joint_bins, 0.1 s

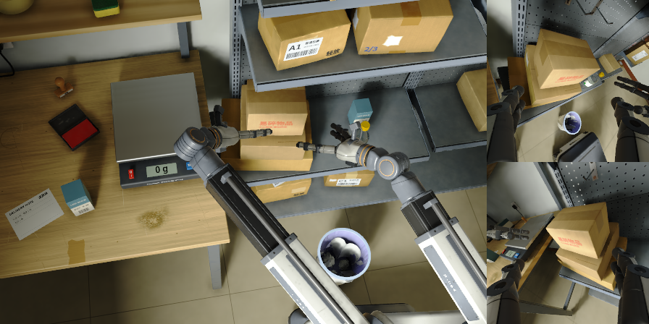R joints -25 96 63 31 -39 81, 634 194 356, 61 65 -46, 52 -76 -39, 126, tips 0 -75 145, 12 74 147, -12 74 147. L joints 38 99 206 51 -94 45, 660 407 366, 50 -59 -64, -37 -81 46, 126, tips 0 75 145, 12 -73 147, -12 -74 147. Torso joints 431. Camera -76 479 1680, 43 -4 -90, -5 -100 2

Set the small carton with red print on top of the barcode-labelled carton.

done
